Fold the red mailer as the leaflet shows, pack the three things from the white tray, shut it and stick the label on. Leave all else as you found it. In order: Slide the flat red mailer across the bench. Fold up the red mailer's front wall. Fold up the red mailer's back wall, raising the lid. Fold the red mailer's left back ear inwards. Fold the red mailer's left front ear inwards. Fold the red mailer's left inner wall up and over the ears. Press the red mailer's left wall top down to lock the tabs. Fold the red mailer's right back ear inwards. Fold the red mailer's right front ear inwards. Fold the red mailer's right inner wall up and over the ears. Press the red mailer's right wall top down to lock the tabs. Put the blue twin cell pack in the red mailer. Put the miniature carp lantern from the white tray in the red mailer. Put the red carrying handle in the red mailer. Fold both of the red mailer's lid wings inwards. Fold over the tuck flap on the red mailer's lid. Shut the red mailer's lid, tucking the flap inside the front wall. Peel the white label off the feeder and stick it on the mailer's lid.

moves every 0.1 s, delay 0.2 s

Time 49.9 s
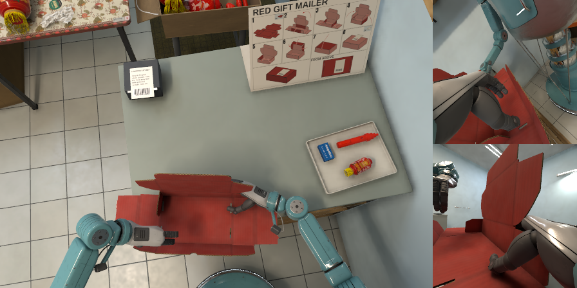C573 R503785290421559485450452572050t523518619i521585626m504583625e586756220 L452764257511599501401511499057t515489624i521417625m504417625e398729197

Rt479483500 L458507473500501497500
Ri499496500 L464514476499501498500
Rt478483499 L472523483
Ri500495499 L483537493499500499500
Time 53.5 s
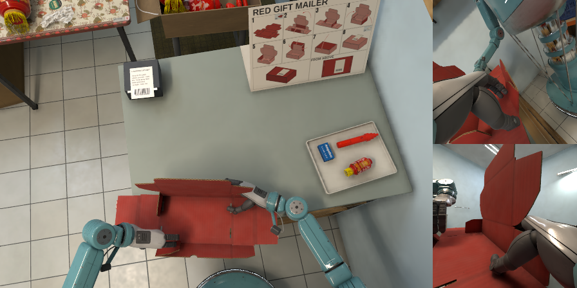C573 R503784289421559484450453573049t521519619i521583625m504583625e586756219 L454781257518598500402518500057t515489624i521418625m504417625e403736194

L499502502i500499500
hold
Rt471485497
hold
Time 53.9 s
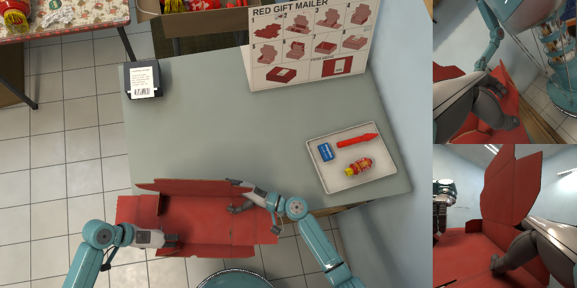C573 R503784289421559484450453573049t521519619i521583625m504583625e586756219 L454781258518598500402518500057t515489624i521417625m504417625e403736194

hold
L492481509500500498500t500504500i500496500m500496500
L484463516500500495500t500510500i500489499m500490500
Rt471486497 L481462515499498494500t500515500i500485499m500486500
L481472509499495493500t501515500i500485500m500484500
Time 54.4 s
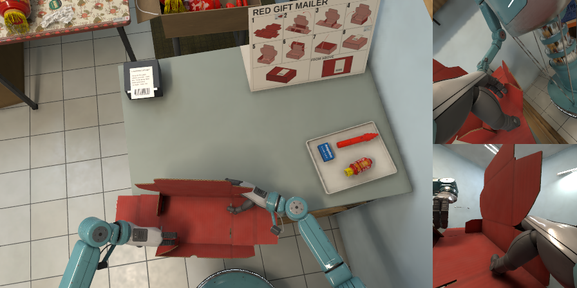C573 R503784289421559484450453573049t520519619i521583625m504583625e586756219 L452775260520598501402520500062t515491624i521414625m504415625e402735195

Rt470486497i501495501 L483486503499491491500t500514498m500486500
L485499497498488489500i500495499e492498479
L485505494497486488500t500504499i500497499
L485506493497486488500i500498499
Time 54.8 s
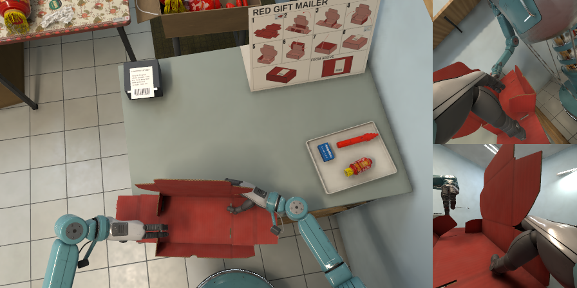C573 R503784289421559484450453573049t520519619i521583626m504583625e586756219 L445765262532595502406532490096t515510624i521396625m504396625e399731195

L485506493497486488500
Ri501496499 L485506493498485488500
L485507493498485488500
L486507492497486489500
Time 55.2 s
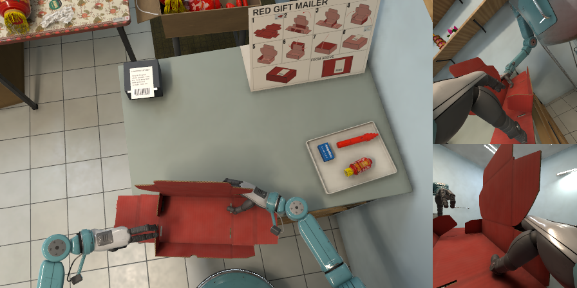C573 R503784289421559485451453573049t520519619i521582626m504583625e586756219 L439766259547588507417547469096t515512623i521398625m504394625e397731183

L486506492497486489500
L486506492497486488500
L486507493498486488500
L486507493498486489500
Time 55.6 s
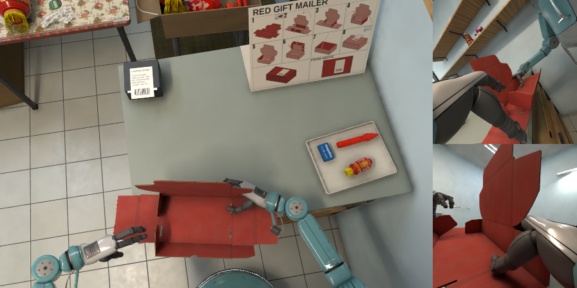C573 R503784289421559484450453573049t520519619i521582625m504583625e586756219 L433768255560579516435559451096t515512623i521399626m504394625e398733172

Ri501497500 L486506492497486489500
L486506492497486488500
L487507492497486488500
L487507492498486488500
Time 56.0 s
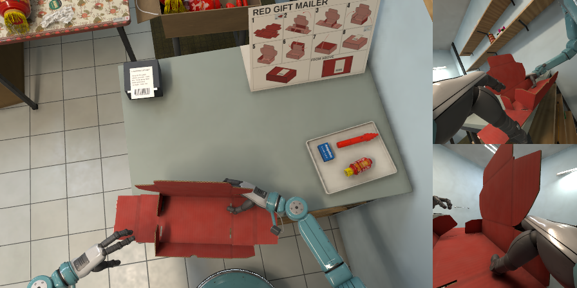C573 R503784289421559484450453573049t520519619i521583625m504583625e586756219 L428770251568568527459566437096t515512623i521399626m504394625e402736163

L487507492498486488500e513505483
L488507493497486489500
L489508493497486489500
L488510493498486489500e525513489
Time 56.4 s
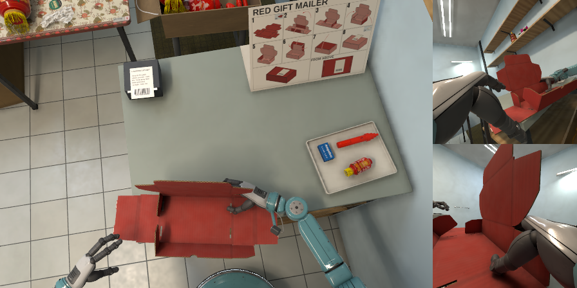C573 R503784289421559484450453573049t520519619i521583625m504583625e586756219 L422772248572557540485569429096t515512623i521399626m504394625e408739155

L487517493498489491500e523515497
L485527493498493494500e513512506
L485539495499496497500e505511519
L488548497
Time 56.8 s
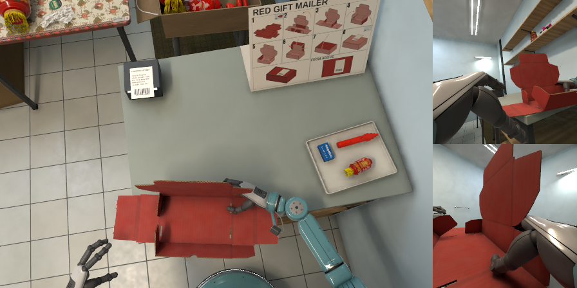C573 R503784289421559484450453573049t520519619i521583625m504583625e586756219 L417778244572547551509567426096t515512623i521399626m504394625e417743150

L495550501
L503549505
Ri500497499 L513535515499502499500
L522516526499504497500
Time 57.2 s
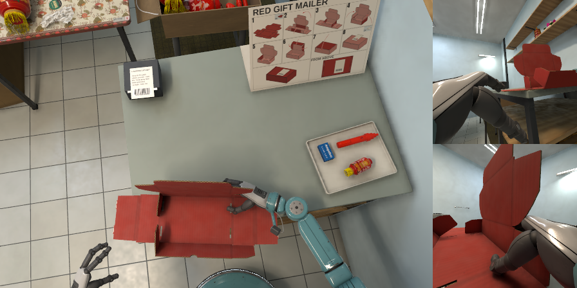C573 R503784289421559484450453573049t520519619i521583625m504583625e586756219 L413797243571546553512567427096t515512623i521399626m504394625e419749163

L521493524500506494500
Rt470486497 L514475515500508491500
Ri501497500 L510464509501508491500
L510460508501507492500e496497479
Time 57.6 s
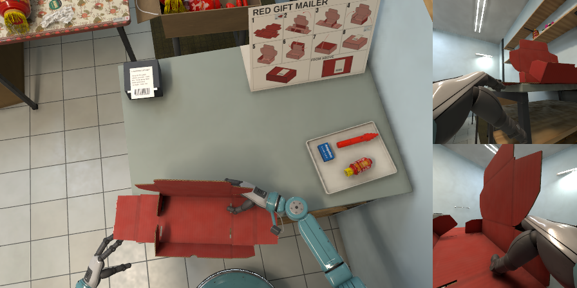C573 R503784289421559484450453573049t520519619i521583625m504583625e586756219 L422800251578540548512567426096t515512623i521399626m504394625e421751177

L516461507501505494500i500494498e498497474
Ri501497501 L522464506i501492497e504498472
L528468505i501492497e509498473
L533472505i501493498e511499477
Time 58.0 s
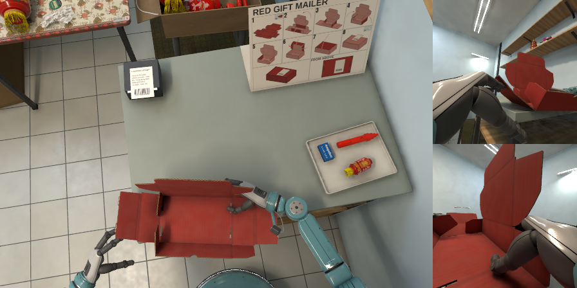C573 R503784289421559484450453573049t520519619i521583625m504583625e586756219 L428783253586532541511566426096t515512623i520398625m504394625e420751169

L535478507500500499500i501493498e511501482
L534483510499499499500
L527489516497498499500i501498499
Ri502497500 L519494523495496499500i501499500
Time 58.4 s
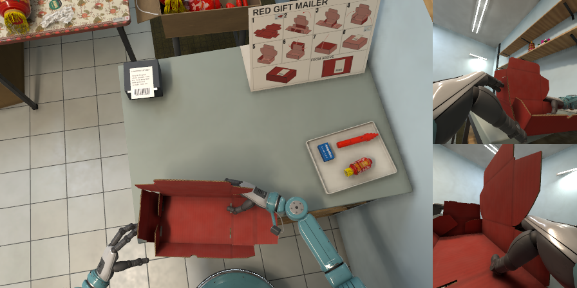C573 R503784289421559484450453573049t520519619i521583626m504583625e586756219 L442771255586531541512566426096t515512623i521391623m504394625e424750158

L514496525494497501500i501499500
L513497522494499504500
L511499517494503508500i500501500
L510501511494507512500t500497501i500501500
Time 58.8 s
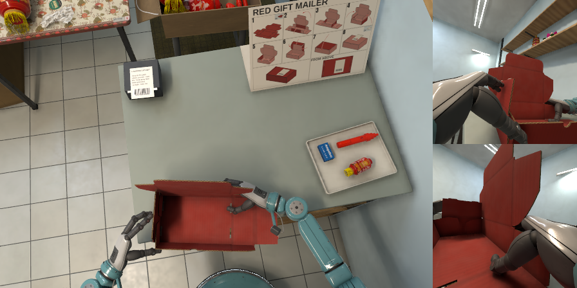C573 R503784289421559484450453573049t520519620i521583626m504583625e586756219 L451768264584535542514560421096t515514622i522391623m504394625e426751159

L510501508493508515500i500501500
Ri501496499 L510502506492507516500e462478513
L510503505492506516500t501496501e461474516
L510504505491506516500e463472520
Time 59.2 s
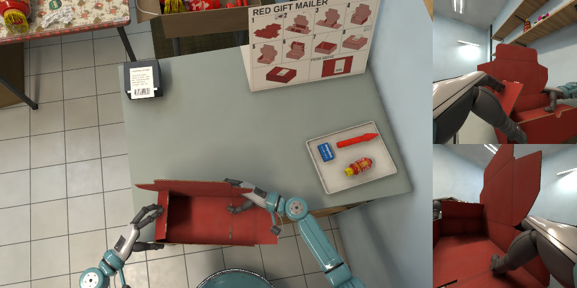C573 R503784289421559485450453573049t520519620i521583626m504583625e586756219 L455768267579554530496553415096t515514622i522396625m504394625e415747163

L510505505491504516500t501496501i500495498e466469524
L509506504491502516500t501496502i500496499e469468525
L507506502491501517500m501501501e479476523
Ri501496500 L507507502491501517500i500498499m501502501
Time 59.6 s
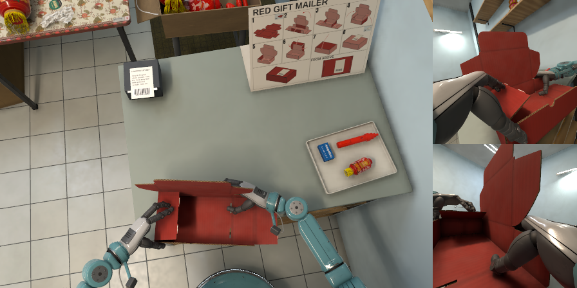C573 R503784289421560484450453573049t520519620i521583625m504583625e586756219 L459770268565574518479540411096t515513622i521397625m504392625e400735171

L506508503491500517500t500496501
L506510502491498517500m500503501
Ri501496501 L505512502491498518500m500503501
L504513501492498517500t500498500
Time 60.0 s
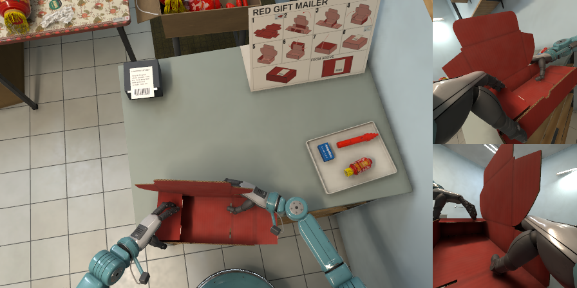C573 R503784289421559484450453573049t520519619i521583625m504583625e586756219 L461773268544589508471523407096t516511623i521394624m505392625e395730179

L502510501494499512500t500499500m499503500
Lt500499500
hold
L499503501m499504501
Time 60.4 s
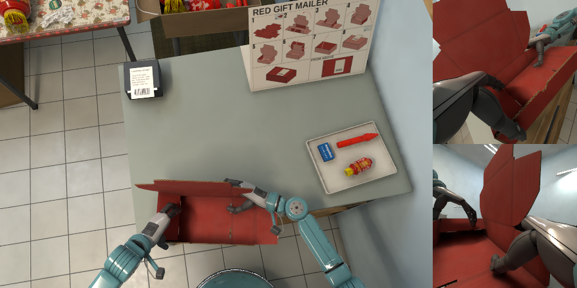C573 R503784289421559485451453573049t520519620i521583626m504583625e586756219 L462776267525597501470509405096t516510623i521394624m505393625e400735185

Lt500499500
Lm498504501
Ri500496499 Lt500498500
Lt500498500
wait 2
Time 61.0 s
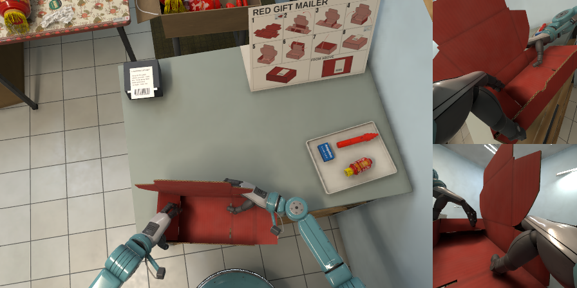C573 R503784289421559485451453573049t520519620i521583625m504583625e586756219 L462776267525597501470509405096t516509623i521394624m504393625e400735185

hold
Ri501496500 Lt499502500
Lt499504500
hold
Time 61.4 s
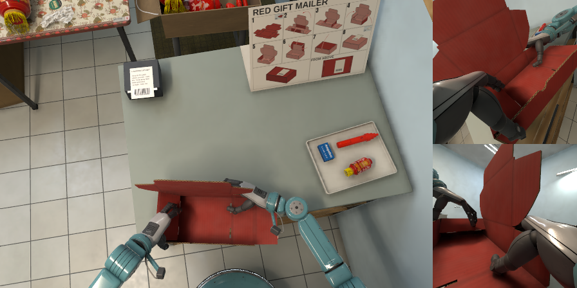C573 R503784289421559484450453573049t520519620i521583625m504583625e586756219 L462777267525597501470508405096t516508623i521394624m504393625e400735185

Lm499504500
Ri502496500
hold
Lm499504501
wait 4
Lt501499500m499503501
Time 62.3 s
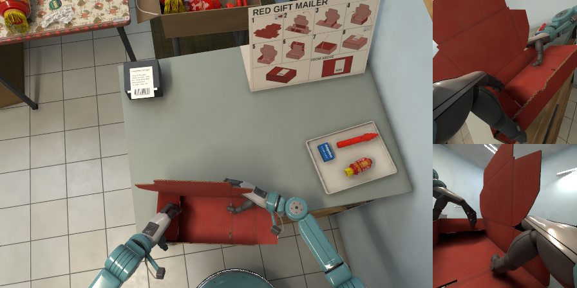C573 R503784289421559484450453573049t520519620i521583625m504583625e586756219 L462777267525597500470508405096t515512623i521394624m504394625e400735185

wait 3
Lt499501500
Ri501496501 Lm500502500
hold
hold
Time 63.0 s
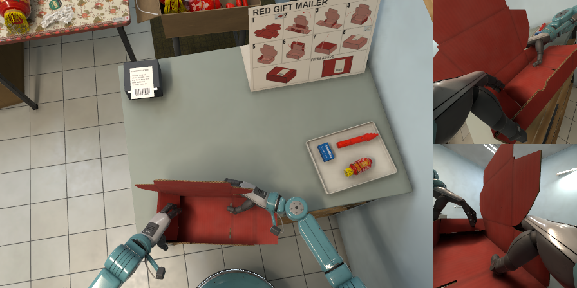C573 R503784289421559484450453573049t520519620i521583625m504583625e586756219 L462777267525597500470508405096t515513623i521394624m504394626e400735185

hold
Lt500499500
Ri501496499
L500504501498499503500
R499520497502499498500 L500507499497497509500
R499521497501499498500 L501509497495496514500
